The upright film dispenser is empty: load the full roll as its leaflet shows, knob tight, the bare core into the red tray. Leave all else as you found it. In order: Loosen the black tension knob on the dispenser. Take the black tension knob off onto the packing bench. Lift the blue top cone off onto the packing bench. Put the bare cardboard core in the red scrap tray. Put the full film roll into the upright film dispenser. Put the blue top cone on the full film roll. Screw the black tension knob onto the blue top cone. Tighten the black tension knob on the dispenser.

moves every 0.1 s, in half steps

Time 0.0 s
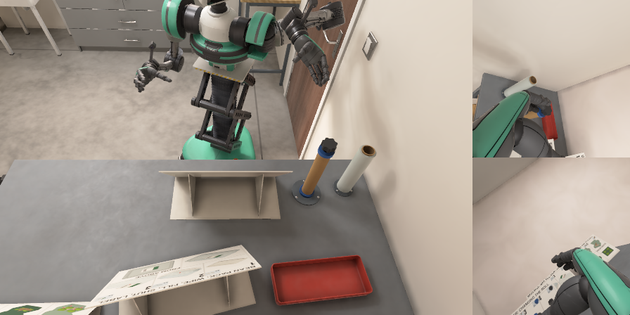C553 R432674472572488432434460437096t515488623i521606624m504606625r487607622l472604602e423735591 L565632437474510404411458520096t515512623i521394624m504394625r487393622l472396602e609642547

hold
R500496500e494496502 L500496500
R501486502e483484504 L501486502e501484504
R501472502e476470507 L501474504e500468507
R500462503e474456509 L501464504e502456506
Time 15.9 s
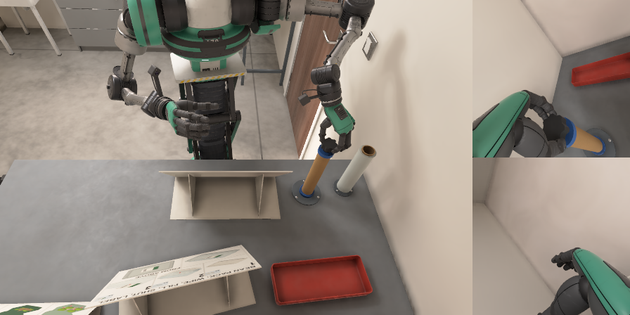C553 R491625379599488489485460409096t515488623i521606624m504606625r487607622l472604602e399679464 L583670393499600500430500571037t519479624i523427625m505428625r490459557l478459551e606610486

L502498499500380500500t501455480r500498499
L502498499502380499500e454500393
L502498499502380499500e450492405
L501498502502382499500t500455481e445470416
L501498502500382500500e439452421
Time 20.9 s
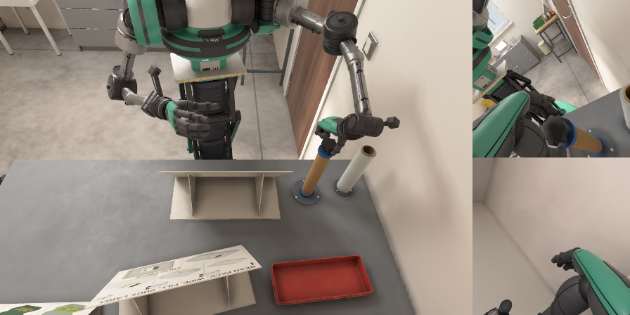C553 R491625379599488489485460409096t515488623i521606624m504606625r487607622l472604602e399679464 L583670393500600500519500402057t515489624i524417626m506417626r490460566l479461559e583608448

L502498499t500493500i500506500m500507500
L503496500500498500500t500488500i500512500m500512500
Lt500488500i500512500m500513500
L501496502500498500500t500490500i500513500m500513500
Lt501491499i499505499m500506498
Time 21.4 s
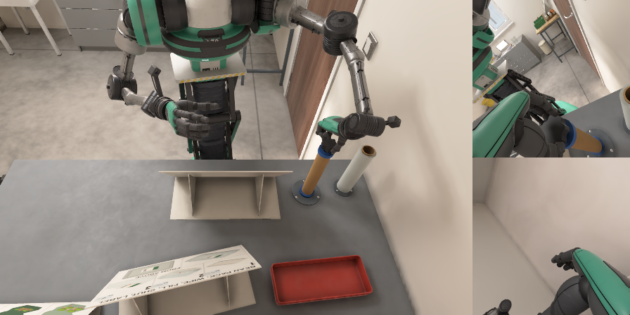C553 R491625379599488489485460409096t515488623i521606624m504606625r487607622l472604602e399679464 L583669393500600500520500402040t515482625i524427626m506427627r490460566l479461559e583608448

L502500499500498500500t503472492i498512496m500513493r500500497l500500498
L502500499500466500500t505456483i497519493m499520490e503502500
L502500499500422500500t506455481i498521493m499522490r500500497l500500497
L500500500500394500500t506455481i497524493m499525490r500500497e533508533
L501502502498384501500t505456481i497525492r500500497l501499498
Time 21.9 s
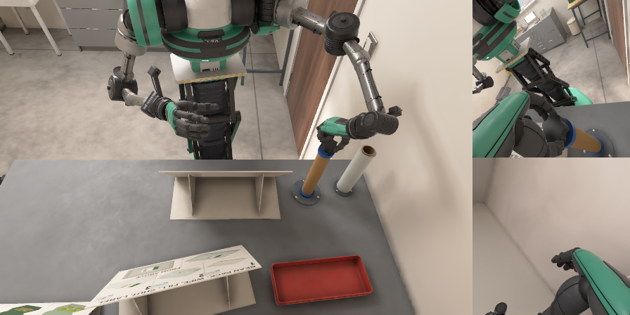C553 R490625379599488489485460409096t515488623i521606624m504606625r487607622l472604602e399680464 L583669393501600500562500422038t515479624i524427625m506426626r490460562l479461556e586609451

L501502502498380501500r500500497l501499498e565498574
L501504502498380501500r500500497l500499498
L500504500498380501500
L500506500498380501500r500499497l500500498e557494612
L502506499498380501500
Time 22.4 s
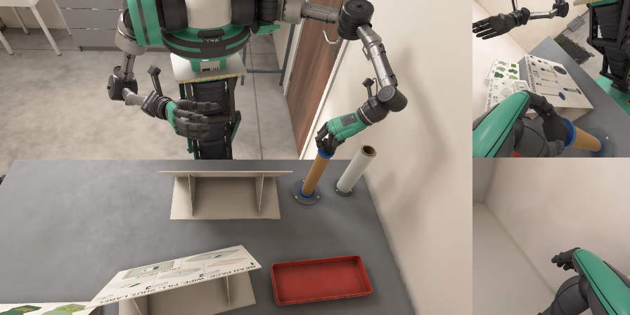C553 R491625379599488489485460409096t515488623i521606624m504606625r487607622l472604602e399680464 L583669393501600500598499517038t515479624i524427625m505427625r490460558l479459553e602608475

L502508499498380501500l500499498
L502508499498390501500
L502508499498402501500t504456481r499499499e513496570
L502508499498412501500e507494551
L502508499499416498500e504492537
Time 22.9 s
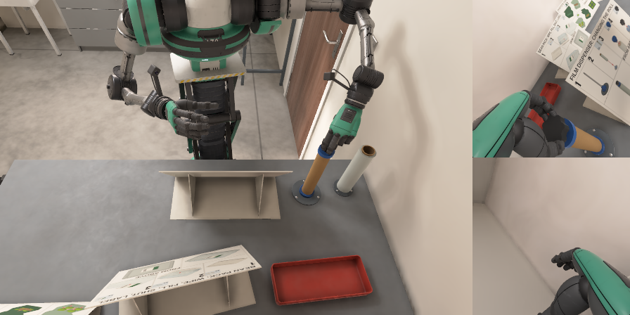C553 R490625380599488489485460409096t515488623i521606624m504606625r487607622l472604602e399679464 L583669393500600500544500590038t516480624i524427625m505427625r490458556l478458551e608607495

L502508499499416498500r500498499e502502516
L502508499500416500500e501510502
L503508500500412500500e500506490
L502508499499408498500e496492466
L502508499499400498500
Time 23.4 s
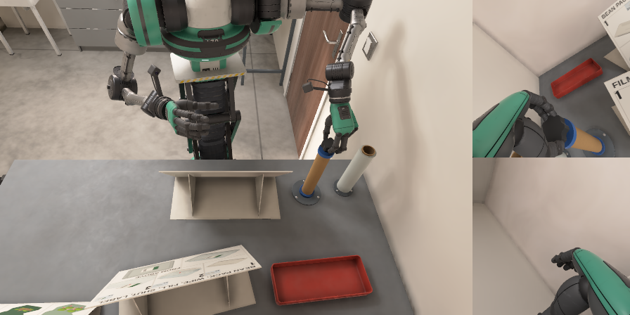C553 R490625379599488489485460409096t515488623i521606624m504606625r487607622l472604602e399679464 L583669393500600500468500595038t516480624i524428625m505427625r490457555l478458551e608607495

L503506500500390500500
L503506500500382500500
L502506499500380497500e462480395
Re496498498 L502504499500380497500t503455481
L501504502502380499500
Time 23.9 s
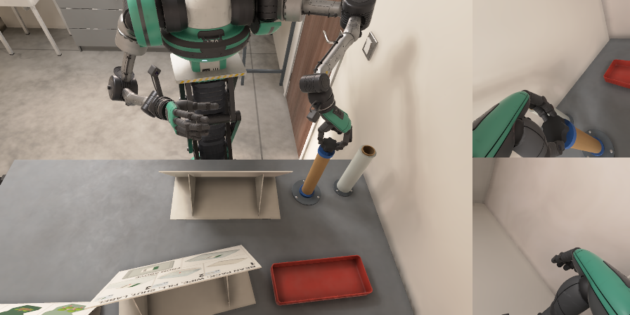C553 R490625379599488489485460409096t515488623i521606624m504606625r487607622l472604602e399680464 L583669393499600499402499521038t515480624i523428625m505428625r490457555l478458551e600603471

L501504502502380499500
L500504503502382499500e444498422
L500504503503382500500e439474431
L500502503502382499500e440476440
L498500501502406499500
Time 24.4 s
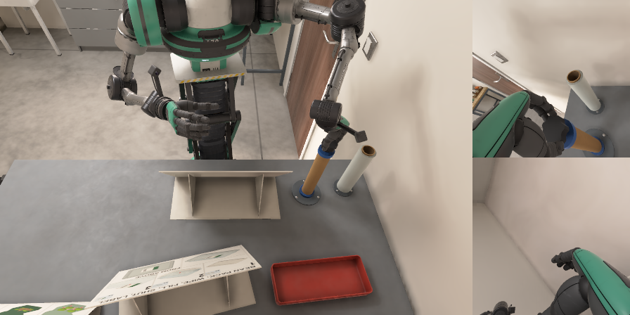C553 R491625379599488489485460409096t515488623i521606624m504606625r487607622l472604602e399679464 L583669393500600499436499423038t514480624i524428625m505427625r490457555l478458551e586600452

L498502501500452500500
hold
hold
hold
Lt501475493i499512497m500513496
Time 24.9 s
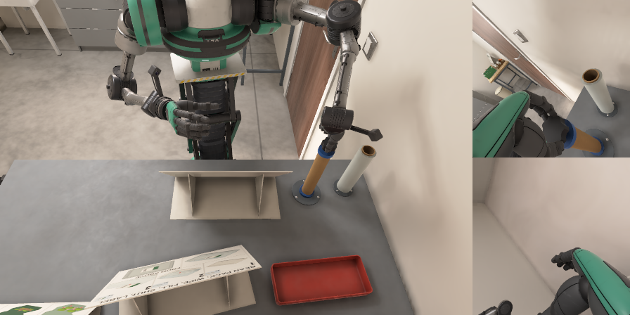C553 R491625379599488489485460409096t515488623i521606624m504606625r487607622l472604602e399679464 L583669393500600499454499411038t514480624i524428625m505427626r490457555l478458551e584601450

L498502501500504500500t500501500i500501500m500501500
Li500499500m500499500
L497502500500504500500t500501500i500498500m500498500
L497500500501506502500t500501500i500498500m500498500
L499500498501516502500t500501500i500498500m500498500
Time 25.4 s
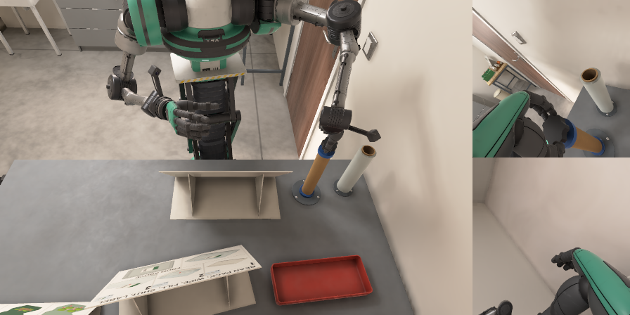C553 R491625379599488489485460409096t515488623i521606624m504606625r487607622l472604602e399679464 L583669393500600500450500413044t515483624i524425625m505425626r490457555l478458551e584601451

L500500500500554500500t500507500i499492500m500493500r500502504l500502502
L500500500499594498500t500508500i499488500m501491500l501502503e527472535
L501500502499612498500t500505500i500492500m501494500r500502507l501502504
L501500502502616499500i500499500m501498499r500500504l501501505e540468560
L500500503502616499500i500503500r500500504
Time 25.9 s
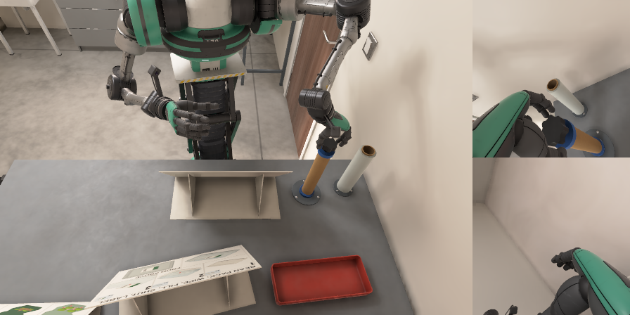C553 R491625379599488489485460409096t515488623i521606624m504606625r487607622l472604602e399679464 L583670393500600500401500484059t515490624i523415625m506417625r490459562l479461557e591595460

L498500501500616500500t500499500l500500503e556504586
L500502500500616500500r500500502
L500502500500616500500r500500502e556544603
L501500502500616500500l500500501
L504500502500614500500r500501501
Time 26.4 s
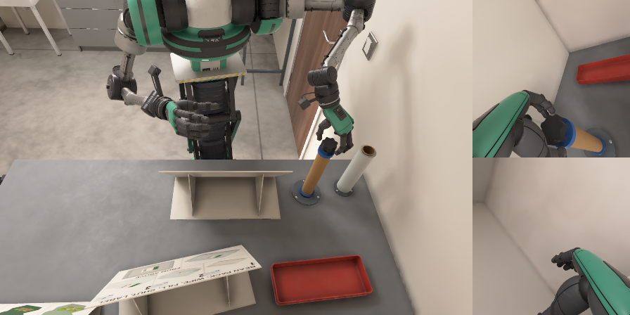C553 R491625379599488489485460409096t515488623i521606624m504606625r487607622l472604602e399679464 L583670393501600501438500578058t515489624i523417625m506417625r490459566l479461559e605601484

L503500500498606501500
L502500499500596503500
L502500499500590503500
L503500498500584503500
L504500499500580503500
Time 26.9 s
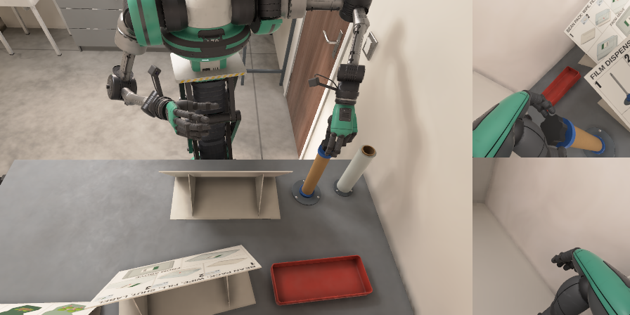C553 R491625379599488489485460409096t515488623i521606624m504606625r487607622l472604602e399679464 L583670393501600500518499598058t515489624i523417625m506417625r490460566l478461560e608607497

L504498499500580503500
L503498500500584503500e498514470
L502498499501586502500e496522456
L502500499501596502500
L500498500501610502500
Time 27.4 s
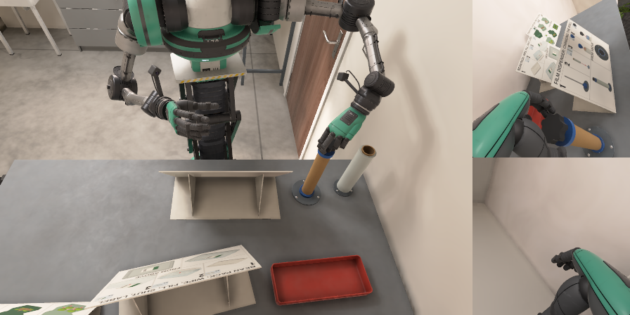C553 R491625379599488489485460409096t515488623i521606624m504606625r487607622l472604602e399679464 L583670393501600500584499555058t515489624i523417625m506417625r490460566l478461560e607610489

L499496498501616502500
L499496498501618502500
L499498498503618500500e445502387
L499498498502618499500e432488391
L500496500503618498500
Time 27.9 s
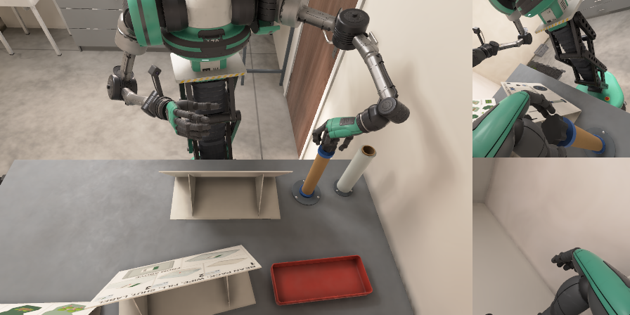C553 R491625379599488489485460409096t515488623i521606624m504606625r487607622l472604602e399679464 L583669393499600498588500453058t515489624i523417625m506417625r490460566l478461560e595611462

L500494500503618498500
L498494501503616498500e442486438
L500496500502614496500e457472460
L503496500502580496500
hold
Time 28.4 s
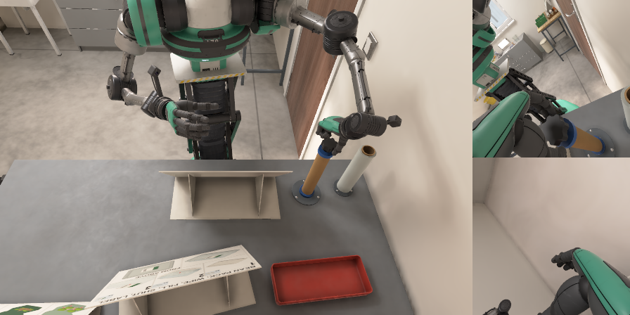C553 R490625379599488489485460409096t515488623i521606624m504606625r487607622l472604602e399679464 L583669393499600500520500402058t515489624i523417625m506417625r490460566l478461560e583608448

L501498502502506499500
hold
Lt500498500i500502500m500501500
Lt500493500i500507500m500507500
L500498500499498498500t500488500i500512500m500512500
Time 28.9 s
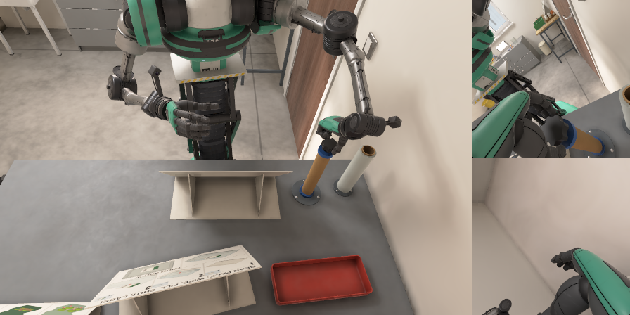C553 R491625379599488489485460409096t515488623i521606624m504606625r487607622l472604602e399679464 L583669393500600500519500402049t515485624i523422625m506421625r490460566l478461560e583608448

Lt500489500i500512500m500512500
L500500500500498500500t500490500i500512500m500511500
Lt501488498i500505499m500505499r500500499l500500499
L500500497500496500500t503470491i498513496m499512495r500500497l501500498
L500502497500462500500t505455482i497520493m499519491l501500497e502500503
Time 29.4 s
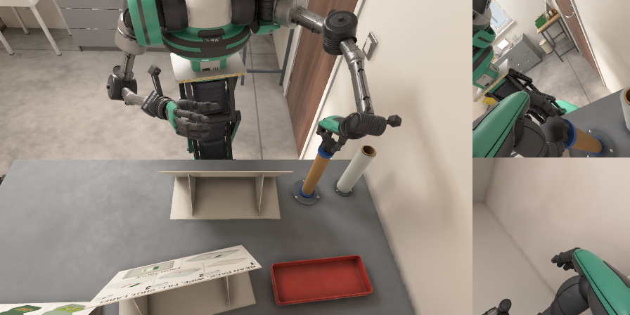C553 R491625379599488489485460409096t515488623i521606624m504606625r487607622l472604602e399679464 L583669393500600500524500403039t515480624i524427626m506426625r490460564l479461558e583608448

L500502500500418500500t505456482i497522493m499521491r500500497
L500502500498392501500t505455481i497526492m499524491r500500497l501500497
L498504501498384501500r500500497e555504557
L498504501498382501500r500500497l500499498
L499506498500382500500r500500497l500500498
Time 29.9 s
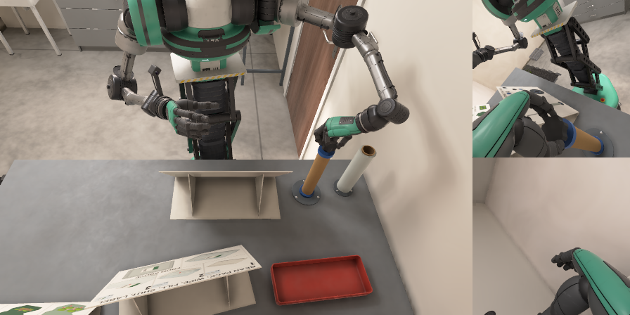C553 R491625380599488489485460409096t515488623i521606624m504606625r487607622l472604602e399679464 L583669393500600500594500467038t515479625i523427625m505426625r490460560l479460554e593608459

L499506498498380501500e565496606
L500508497498380501500r500499498l500499498
L500508497498380501500
L502510499497382500500e532496604
L500510497497392500500t503455480r499499499l500499499e521494588
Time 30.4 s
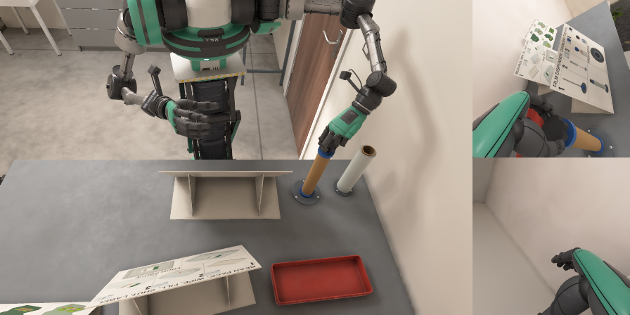C553 R490625380599488489485460409096t515488623i521606624m504606625r487607622l472604602e399679464 L583668393501600500574499567038t516479625i523427625m505427625r490459557l479459552e606607486

L500510497498406501500e512498565
L502510499498414501500e506498547
L503510498499416498500i498524492r500498499e503496532
L503510498499418498500e503508518
L503510498499416498500e502518503
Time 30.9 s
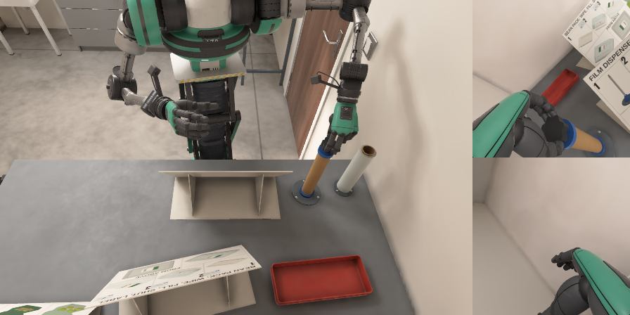C553 R490625380599488489485460409096t515488623i521606624m504606625r487607622l472604602e399679464 L582668393500600500506500600037t514480624i525428625m505427625r490457556l478459551e608607498

L504510499500410500500e500510486
L504510499500404500500
L504508499500394497500
L503508500500386497500
L503508500500382497500e471480400
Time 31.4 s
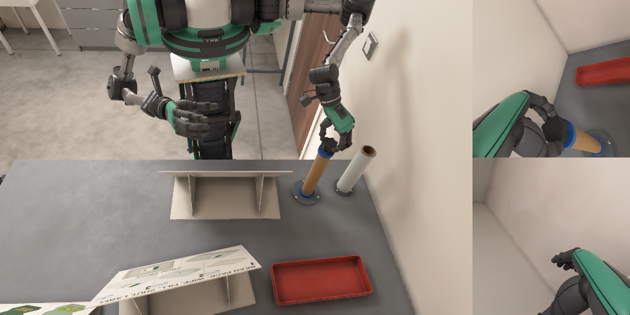C553 R490625379599488489485460409096t515488623i521606624m504606625r487607622l472604602e399679464 L582668392499600499424500564037t513480624i525429625m505427625r490457556l478459551e606606486

L503506500502382499500
L503506500502380499500
L501506502502380499500
L500504503503382498500e447500415
L500506503504382499500t507455481e439476421
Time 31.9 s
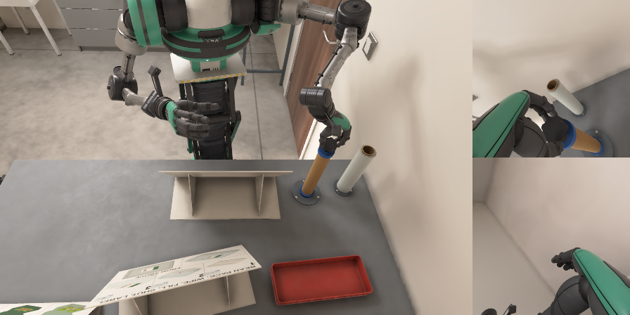C553 R491625379599488489485460409096t515488623i521606624m504606625r487607622l472604602e399680464 L583669392499600499407499463037t513480624i525429625m505427625r490457556l478459551e595605462

L498504504502382499500e438464434
L498502504502382499500e443480444
L497502502502416499500e462496463
L497502502503462500500
L497502502
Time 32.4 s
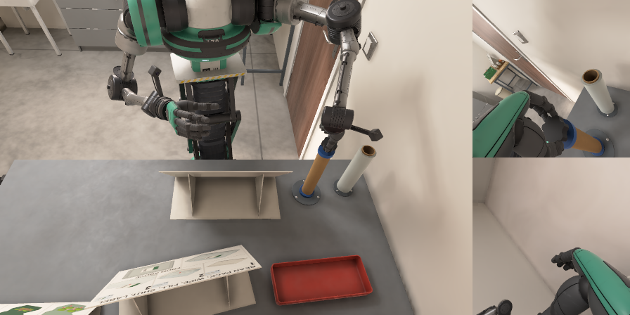C553 R491625379599488489485460409096t515488623i521606624m504606625r487607622l472604602e399679464 L583668393500600500454500411037t514480624i525429625m505427625r490457556l478459551e584600450

L497502502500500500500
hold
hold
Lt506459484i496522493m500521492
L496502501503504500500t502480495i498510498m500510497
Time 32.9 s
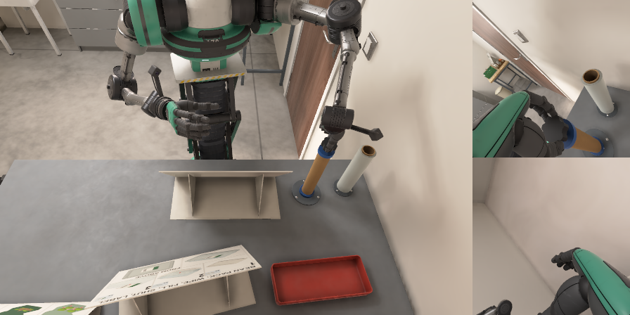C553 R491625379599488489485460409096t515488623i521606624m504606625r487607622l472604602e399679464 L583668393500600499454499411038t515480624i524428625m506427625r490457556l478459551e584600450

Lt499500500i501500500m499500500
L496502501500504500500t499501500i501499500m500499500
L497502500500506500500t499501500i500499500m500499500
L498502501500516500500t499501500i500499500m500498500
L500502500500554500500t500503500i500497500m500496500
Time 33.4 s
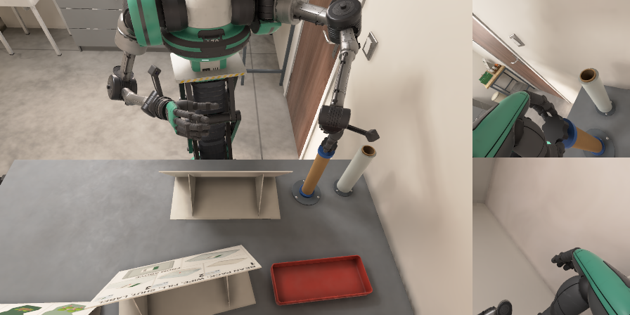C553 R491625379599488489485460409096t515488623i521606624m504606625r487607622l472604602e399679464 L583669393500600500445500417044t514483624i525425625m505424625r490457556l478459551e584600451

L500502500500594500500t500508500i499491500m500491500r500502503l500500503e524468534
L500500500502614499500i498490500r500503504l500501503
L501500502502616499500t501504500i499495500m501496500r500501505l501502506
L501500502500616500500m501500500r500501503
L501500502500616500500i500501500l500500503
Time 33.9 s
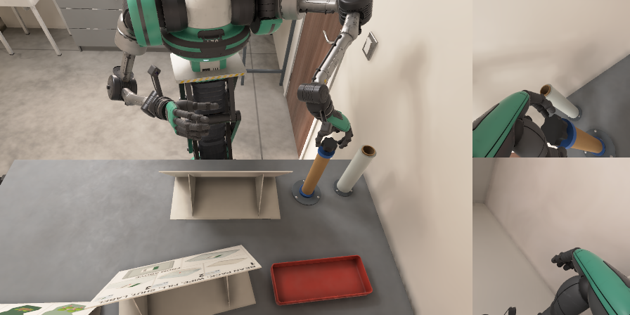C553 R491625379599488489485460409096t515488623i521606624m504606625r487607622l472604602e399679464 L583669393500600500400500505059t515490624i524416625m506416625r490459562l479461557e594594464

L500502500500616500500r500500502l500500502e561530596
L500502500500616500500r500500502l500500502
L501500502498616501500r500500502
L501500502498614501500r500500502
L503500500498606501500r500500502
